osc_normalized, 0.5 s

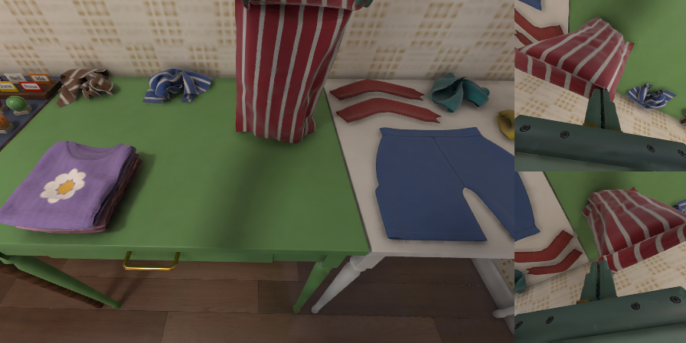R 671 -178 1133, 43 17 -89, 5 98 21, 2. L 668 15 1139, 44 -18 -88, -4 98 -22, 2. Base. Head 0 50. Camera 197 0 1247, 64 0 -77, 0 -100 0

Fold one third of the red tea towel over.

[0.000, 0.000, 0.000, 0.000, 0.000, 0.000, 1.00, 0.000, 0.000, 0.000, 0.000, 0.000, 0.000, 1.00, 0.000, 0.000, 0.000, 0.000, 0.000]
